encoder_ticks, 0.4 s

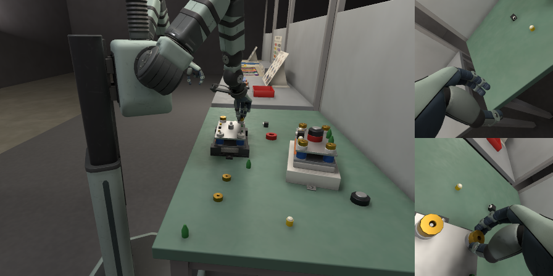R joints 144 -1 28 129 6 20 -15, 423 -26 940, 0 1 -100, 84 55 1, 18, tips 12 24 104, 21 54 105, 8 56 105, -8 36 47. L joints 163 16 -55 127 -43 -14 -58, 374 389 1016, 0 -1 -100, -94 34 -1, 37, tips 12 -15 105, 20 -64 105, 5 -64 105, -8 -34 55. Torso joints 723. Base. Camera -75 -910 1248, 35 86 -37, 93 -37 1
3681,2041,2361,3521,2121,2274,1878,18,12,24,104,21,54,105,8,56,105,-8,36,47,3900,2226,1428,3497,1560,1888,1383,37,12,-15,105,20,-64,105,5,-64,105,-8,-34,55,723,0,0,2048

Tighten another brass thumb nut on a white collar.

3681,2056,2352,3524,2108,2269,1848,0,17,30,102,20,51,104,7,51,104,-8,36,47,3903,2221,1427,3503,1560,1890,1382,37,12,-14,105,20,-64,105,5,-64,105,-8,-34,54,723,0,0,2048
